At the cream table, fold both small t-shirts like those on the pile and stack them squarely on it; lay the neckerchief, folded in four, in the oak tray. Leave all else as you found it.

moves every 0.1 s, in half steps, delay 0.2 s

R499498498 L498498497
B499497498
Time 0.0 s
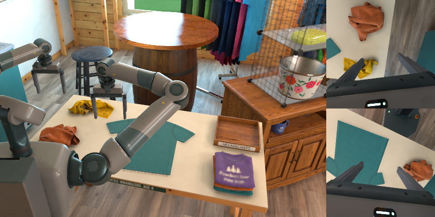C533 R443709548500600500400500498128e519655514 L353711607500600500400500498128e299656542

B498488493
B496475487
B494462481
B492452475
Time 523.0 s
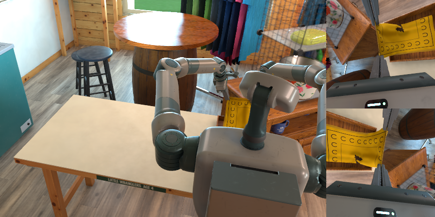C533 R632718608497592538520463591002e668633506 L598718616536589528479537410002e509643541

R505488509504500499500 L501488512504500499500
R503490508 L501492507
hold
hold
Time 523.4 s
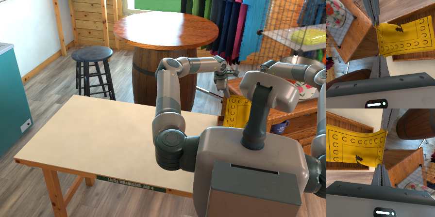C533 R633717610497591541520460590002e668633506 L599717618536588531480540411002e511642541

L499496498
hold
hold
hold
hold
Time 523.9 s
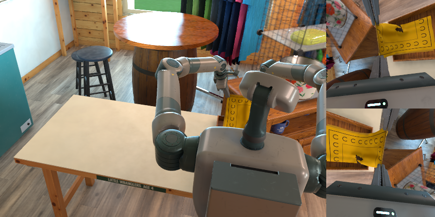C533 R633716611498591541520460589002e667633507 L599716619536588531480540411002e511643542

L499498496
R498498491 L497500490e504496499
R497500482503500500500 L497502482e499494498
R495502471 L495502471
R495504461 L493504462
R494506456 L491506456503500500500
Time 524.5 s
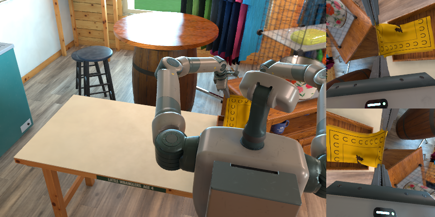C533 R632717610498591542520460589002e668632506 L599717618536588531480540411002e510641541

R491508456500502500500e521500491 L491508456
R493510458 L491508456
R493510458 L493510458
R493510458 L493510458
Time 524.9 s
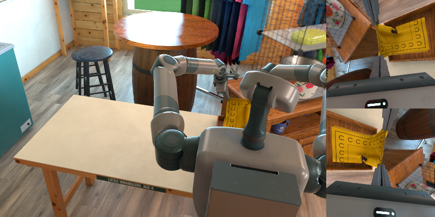C533 R631718604498590543520459589002e672629503 L598718611536587533480542411002e506638540

R493510458e521506491 L491510459
R493512458502500499500e525512490 L493512458
R493514458e525518493 L493514458
R494514459503500500500e519508492 L493514458503500500500
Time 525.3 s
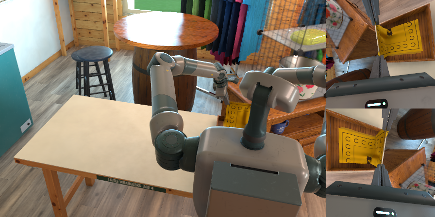C533 R630720597498590543521459589002e675627501 L596720604536587533480542411002e502635539

R491514459 L491514459
R491514459 L491516459
R491516459 L492516461
R492520461 L492518461
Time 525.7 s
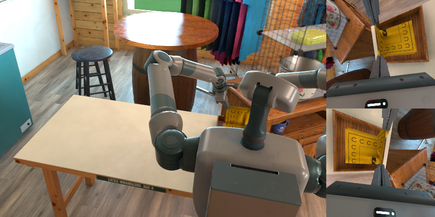C533 R629723590498590544521457588002e680628499 L595723597536587534480543412002e499633539

R494522459e512514499 L492520461
R495522461e523530497 L492522461500502500500
R495522461e522532498 L495522461
R493522465 L493524462
